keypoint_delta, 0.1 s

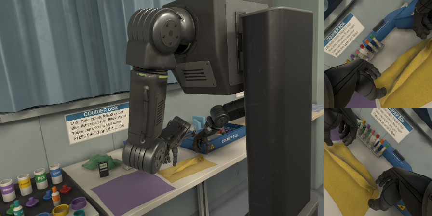R 143 419 1049, 0 100 0, -70 0 72, 41, tips 12 13 104, 18 66 105, 4 67 105, -11 67 102, -23 69 92. L -3 421 961, 0 100 1, 56 1 -83, 31, tips 13 -20 104, 18 -62 105, 3 -65 105, -10 -64 102, -23 -65 92. Base. Camera 473, -2 19 98, 99 10 0

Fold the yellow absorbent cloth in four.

R502501497504499497497499504t500500500i500500500m500499500r500500500l500500500 L511500494502499495498499503t500503500i500500500m500503500r500500500l500501500 B500500500
